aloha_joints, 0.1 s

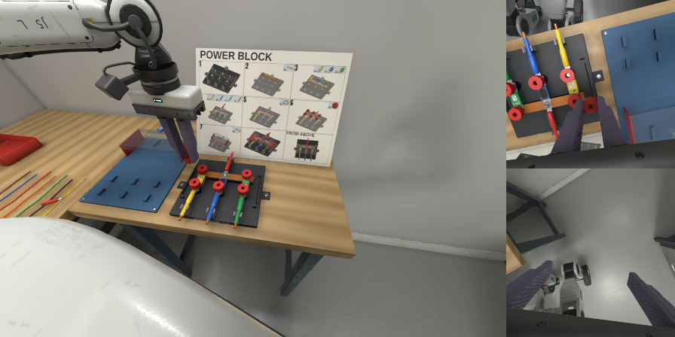R joints 143 68 -106 113 -59 112 -110, 331 -328 186, 0 0 -100, -36 -93 0, 128. L joints -30 115 45 118 -65 90 56, 364 320 84, 0 -1 -100, -21 98 -1, 23. Torso joints 274. Base. Camera 143 35 365, 63 30 -71, 43 -90 0
[-0.532, 2.009, 0.780, 2.062, -1.140, 1.562, 0.970, 0.18, 2.488, 1.187, -1.858, 1.970, -1.024, 1.955, -1.927, 1.00, 0.274, 0.000, 0.000, 0.000]

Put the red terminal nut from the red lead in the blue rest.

[-0.536, 1.936, 0.797, 2.059, -1.185, 1.627, 0.516, 0.00, 2.489, 1.185, -1.858, 1.968, -1.023, 1.957, -1.926, 1.00, 0.274, 0.000, 0.000, 0.000]
